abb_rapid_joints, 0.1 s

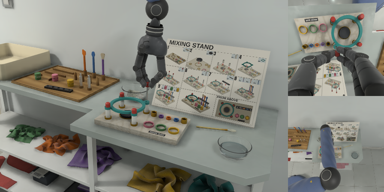R joints 112 48 -125 93 -70 17 27, 805 -420 153, -3 7 -100, -25 96 7, 3, tips 0 -14 176, 15 10 178, -15 13 179. Torso joints 741. Base. Camera 134 -1137 518, 62 68 -40, 75 -66 3
MoveAbsJ [112.3,48.5,-125.1,92.5,-69.8,17.4,27.4], vmax, fine, tool0;
g_MoveTo 3.2;
Set_thumb [0.0,-14.1,176.4];
Set_index [15.2,10.0,177.7];
Set_middle [-15.2,13.2,178.9];
Set_torso [741.4];
Set_base [0.0,0.0,0.0];

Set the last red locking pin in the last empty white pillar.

MoveAbsJ [111.9,48.5,-125.1,92.5,-69.5,17.1,27.4], vmax, fine, tool0;
g_MoveTo 0.0;
Set_thumb [0.0,-3.4,172.4];
Set_index [15.2,3.3,174.9];
Set_middle [-15.2,0.3,173.9];
